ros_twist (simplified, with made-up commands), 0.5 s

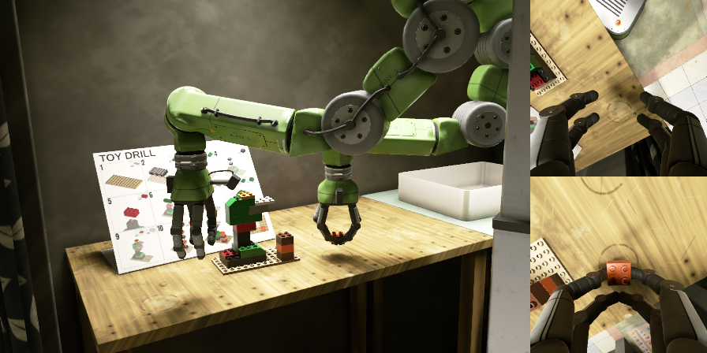R 315 -52 51, 5 -6 -100, -83 -56 -1, 25, tips 19 -19 147, 18 21 147, -18 5 141, -18 -5 141. L 421 299 121, 0 0 -100, -50 87 0, 57, tips 18 37 147, 18 -37 147, -18 -37 146, -18 36 146. Base. Camera -233 901 427, 61 -77 -20, -79 -62 -4

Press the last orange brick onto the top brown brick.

right_twist: {linear: {x: 0.092, y: 0.112, z: 0.082}, angular: {x: 0.00, y: 0.00, z: 0.54}}
right_gripper: {position: 0.010}
right_thumb: {thumb_x: 0.000, thumb_y: 0.000, thumb_z: 0.000}
right_index: {index_x: 0.000, index_y: 0.000, index_z: 0.000}
right_middle: {middle_x: 0.000, middle_y: 0.000, middle_z: 0.000}
right_ring: {ring_x: 0.000, ring_y: 0.000, ring_z: 0.000}
left_twist: {linear: {x: 0.001, y: 0.000, z: -0.001}, angular: {x: 0.00, y: 0.00, z: 0.00}}
left_gripper: {position: 0.058}
left_thumb: {thumb_x: 0.000, thumb_y: 0.000, thumb_z: 0.000}
left_index: {index_x: 0.000, index_y: 0.000, index_z: 0.000}
left_middle: {middle_x: 0.000, middle_y: 0.000, middle_z: 0.000}
left_ring: {ring_x: 0.000, ring_y: 0.000, ring_z: 0.000}
cmd_vel: {linear: {x: 0.000, y: 0.000}, angular: {z: 0.000}}
